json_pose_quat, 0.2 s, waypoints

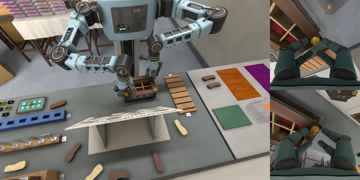R 429 -99 93, -8 -5 -100, 48 -88 0, 31, tips 18 -23 131, 19 24 131, -19 16 129, -19 -15 129. L 350 94 94, 6 7 -100, -75 66 0, 29, tips 19 23 131, 19 -23 131, -19 -12 128, -19 13 127. Base. Camera 840 -119 691, -56 11 -82, 20 98 -1
{"right": {"position": [0.429, -0.099, 0.093], "rotation": [0.013, 0.968, 0.248, -0.045], "gripper": 0.031, "thumb": [0.018, -0.023, 0.131], "index": [0.019, 0.024, 0.131], "middle": [-0.019, 0.016, 0.129], "ring": [-0.019, -0.015, 0.129]}, "left": {"position": [0.350, 0.094, 0.094], "rotation": [0.043, -0.413, 0.910, 0.020], "gripper": 0.029, "thumb": [0.019, 0.023, 0.131], "index": [0.019, -0.023, 0.131], "middle": [-0.019, -0.012, 0.128], "ring": [-0.019, 0.013, 0.127]}, "base": [0.000, 0.000, 0.000]}

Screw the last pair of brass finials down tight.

{"right": {"position": [0.438, -0.105, 0.093], "rotation": [0.026, 0.846, 0.531, -0.040], "thumb": [0.018, -0.024, 0.131], "index": [0.019, 0.023, 0.131], "middle": [-0.019, 0.022, 0.131], "ring": [-0.019, -0.022, 0.131]}, "left": {"position": [0.341, 0.098, 0.094], "rotation": [0.039, -0.664, 0.746, 0.034], "thumb": [0.019, 0.023, 0.130], "middle": [-0.019, -0.021, 0.131], "ring": [-0.019, 0.022, 0.131]}}
